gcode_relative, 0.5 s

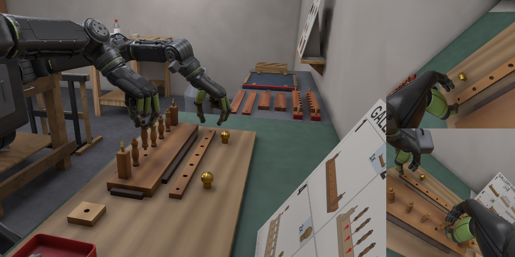R 539 -50 987, 0 0 -100, 99 -11 0, 9, tips 16 34 124, 23 59 125, 6 57 125, -10 41 60, -22 40 55. L 685 163 929, 0 0 -100, -99 11 0, 36, tips 15 -21 124, 24 -72 125, 7 -73 125, -10 -40 66, -21 -39 60. Base. Camera 763 -737 1243, -14 92 -36, 99 15 0

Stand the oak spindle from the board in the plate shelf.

T1 G91 G1 X-0.3 Y0.1 Z-16.1 A0.0 B0.0 C0.0 S0.0
T1 M100 (thumb) -0.9 0.9 0.3
T1 M100 (index) 0.6 -0.3 1.2
T1 M100 (middle) 0.1 0.6 1.0
T2 G91 G1 X0.0 Y0.0 Z0.0 A0.0 B0.0 C0.0 S36.5
